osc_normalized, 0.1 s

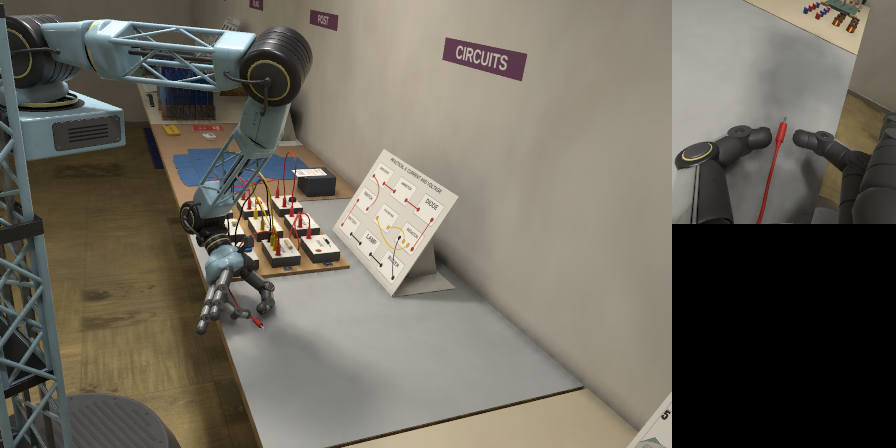R 293 -408 23, -11 -82 -57, -99 1 17, 25, tips 0 -27 158, 30 124 157, 0 21 160, -30 124 157. Base. Camera -431 -1201 712, 72 58 -39, 65 -75 8

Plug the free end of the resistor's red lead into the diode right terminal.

[-0.006, -0.006, -0.032, 0.000, 0.000, 0.000, 0.69, 0.000, 0.008, -0.007, 0.000, 0.000, 0.000, 0.000, -0.012, -0.002, 0.000, 0.000, 0.000, 0.000, 0.000, 0.000]
